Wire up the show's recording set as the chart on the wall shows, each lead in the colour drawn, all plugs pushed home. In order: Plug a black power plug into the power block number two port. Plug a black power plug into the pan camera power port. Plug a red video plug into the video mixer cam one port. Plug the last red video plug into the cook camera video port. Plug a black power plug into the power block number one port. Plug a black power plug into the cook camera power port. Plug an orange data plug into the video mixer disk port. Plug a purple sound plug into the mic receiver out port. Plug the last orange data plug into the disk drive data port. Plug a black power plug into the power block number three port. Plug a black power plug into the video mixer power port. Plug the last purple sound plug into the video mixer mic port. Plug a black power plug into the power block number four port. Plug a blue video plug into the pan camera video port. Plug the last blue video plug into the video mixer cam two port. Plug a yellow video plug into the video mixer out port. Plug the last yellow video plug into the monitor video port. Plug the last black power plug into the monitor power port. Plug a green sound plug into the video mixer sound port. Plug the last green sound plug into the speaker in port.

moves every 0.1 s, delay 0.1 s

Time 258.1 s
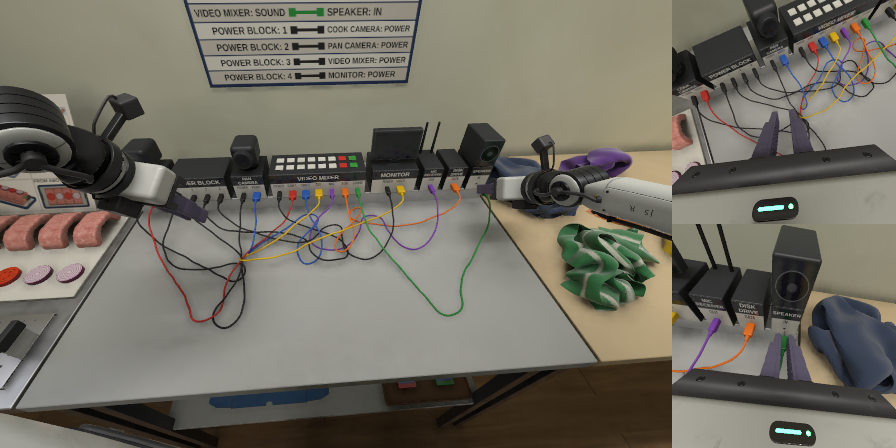C545 R606612392495562578600500506011e613542269 L440589343511587549597500477020e373537264 E513545

R500500508
R500500508
R500500510
R500500510
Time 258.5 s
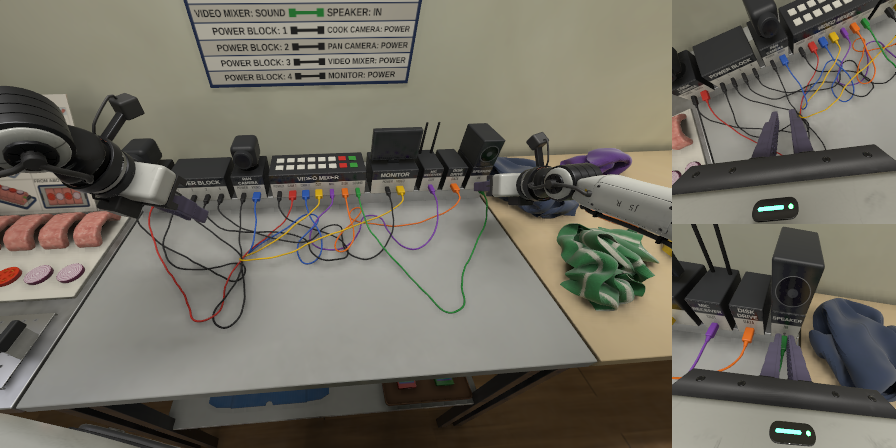C545 R606612395495562578600500506011e610546271 L440589343511586549597500477020e373537265 E513545

R500500508
hold
hold
hold
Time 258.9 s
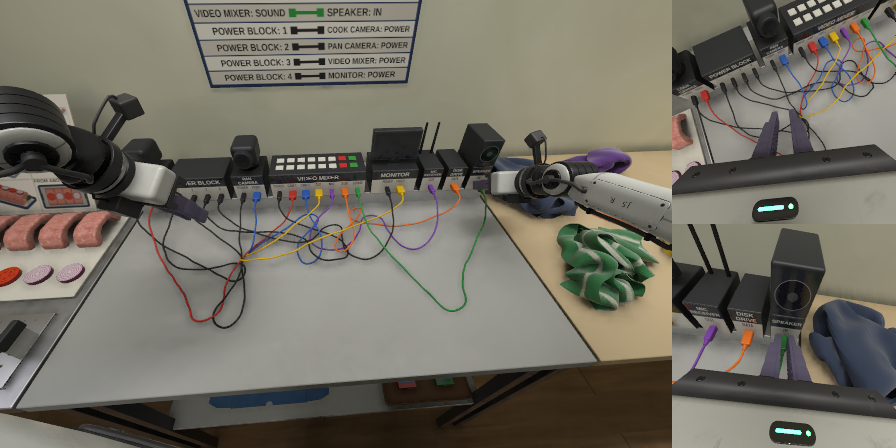C545 R606612397495562578600500506011e608547272 L440589343511586549597500477020e373537265 E513545

R500500507
R500500509
R500500510
R501500509
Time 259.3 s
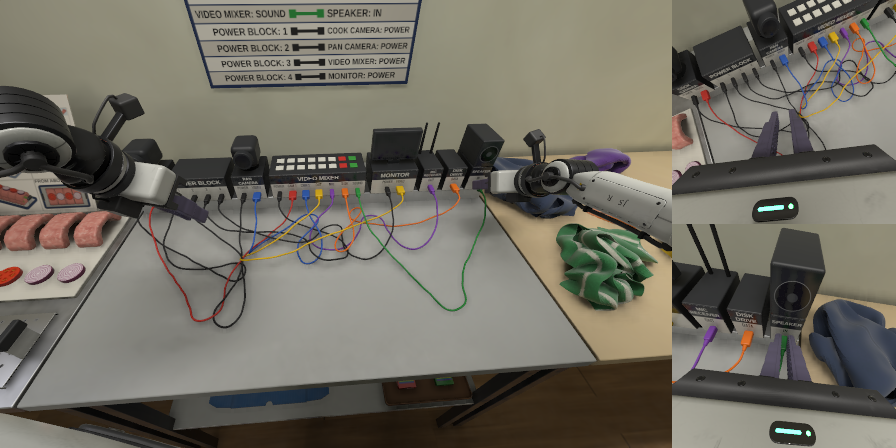C545 R606612397495563577600501506011e607548274 L440589343511586549597500477020e373537265 E513545

R501500505
R501500500
R501500499
hold
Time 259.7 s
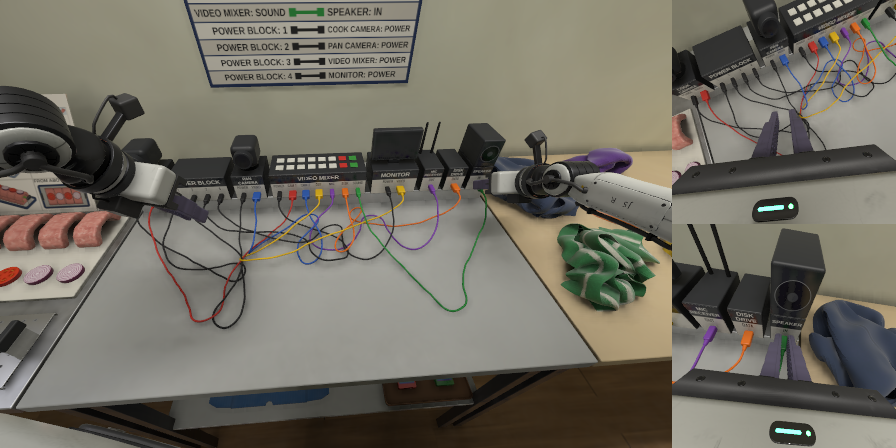C545 R606612396495562578600500506011e608547272 L440589343511587549597500477020e373537264 E513545

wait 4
R501500499
hold
hold
R502500499500500499510
R502500499500500500509
R502500499500500500500
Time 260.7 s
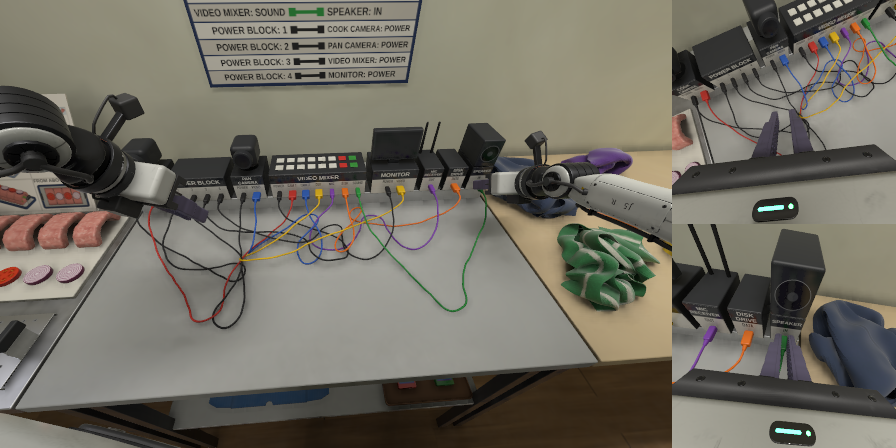C545 R606612396495562579600500506011e609547272 L440589343511587549597500477020e373537264 E513545

hold
hold
R499500500
R499497498 L501501506500498500500
